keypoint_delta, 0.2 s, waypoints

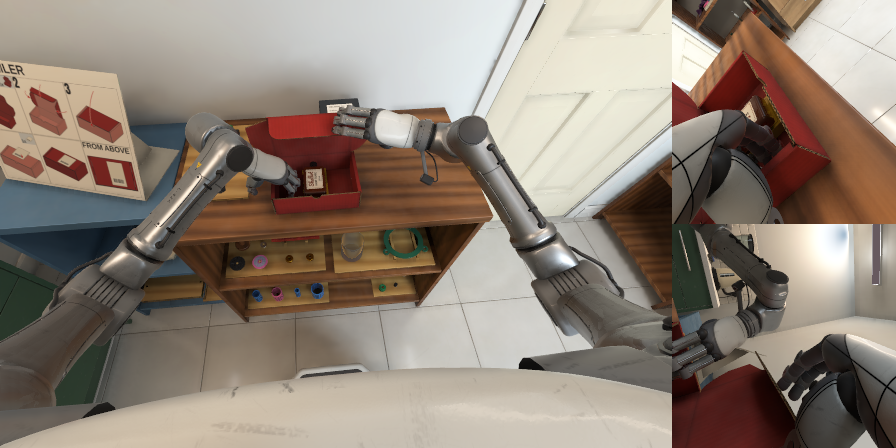R 33 460 540, -65 45 61, -72 -61 -33, 60, tips 12 13 134, 25 91 136, 7 88 135, -11 89 131. L -166 609 480, -19 96 19, -98 -16 -13, 70, tips 12 -8 134, 25 -94 136, 6 -94 135, -12 -94 131. Base. Camera 637, 0 85 53, 100 0 0

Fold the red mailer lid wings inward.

R519475481487495496495509483t500500500i500495499m500500500r500500500 L505501500495495500485500499t500500500i501501501r500500500 B500500500
